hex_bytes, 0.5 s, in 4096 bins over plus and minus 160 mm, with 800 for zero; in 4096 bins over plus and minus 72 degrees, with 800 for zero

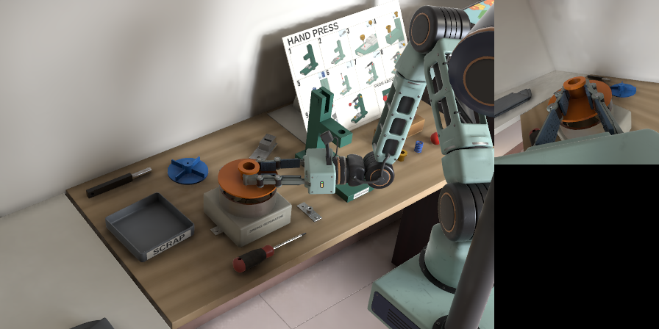R 47 1029 1254, -100 8 1, 1 1 100, 34. Base. Camera 1949, 2 63 78, 100 -3 0

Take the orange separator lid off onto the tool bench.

6FB81980A7FF8007F2FFF800800800
